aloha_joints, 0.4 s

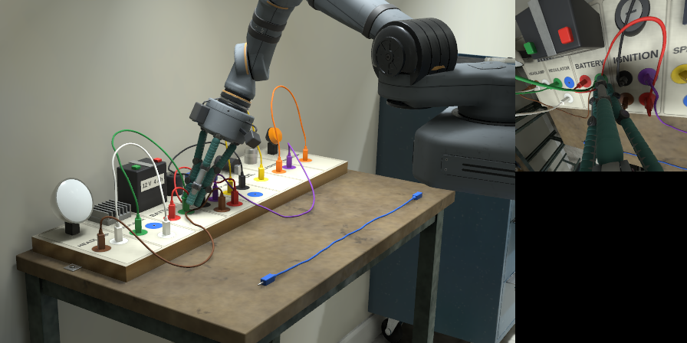R joints -39 64 60 89 38 41 -100, 639 29 58, 26 36 -90, 42 -88 -23, 14. Torso joints 876. Base. Camera -179 1340 585, 44 -85 -29, -89 -46 1
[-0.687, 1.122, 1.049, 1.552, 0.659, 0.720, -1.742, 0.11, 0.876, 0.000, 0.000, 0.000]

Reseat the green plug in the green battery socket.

[-0.675, 1.114, 1.003, 1.567, 0.629, 0.751, -1.722, 0.00, 0.876, 0.000, 0.000, 0.000]
